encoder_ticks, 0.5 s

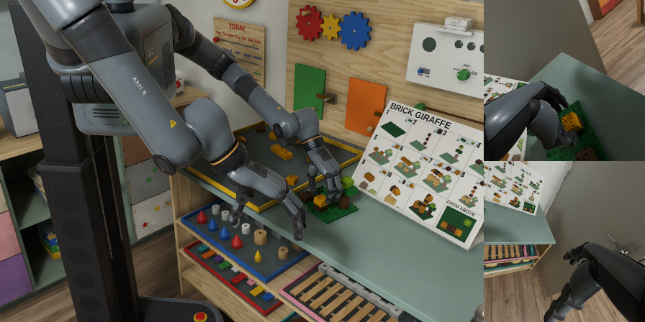R joints 1 147 -42 144 -17 -12 145, 395 -315 986, 0 0 -100, 100 0 0, 96, tips 17 -13 122, 29 106 123, 6 107 125, -18 107 121. L joints 25 55 -57 103 49 -35 6, 532 156 761, 1 -3 -100, -70 71 -2, 50, tips 17 -13 123, 27 -79 125, 6 -80 124, -13 -40 67. Torso joints 680. Base. Camera 438 -987 1464, -11 88 -47, 99 12 -1
2061,3716,1570,3683,1856,1915,3700,96,17,-13,122,29,106,123,6,107,125,-18,107,121,2330,2675,1403,3221,2604,1655,2120,50,17,-13,123,27,-79,125,6,-80,124,-13,-40,67,680,0,0,2048

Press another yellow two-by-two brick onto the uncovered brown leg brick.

2059,3715,1572,3682,1857,1915,3700,96,17,-13,122,29,106,124,6,107,125,-18,107,121,2124,2631,1564,3377,2211,1434,2589,51,17,-13,123,26,-79,125,6,-79,124,-13,-40,67,680,0,0,2048
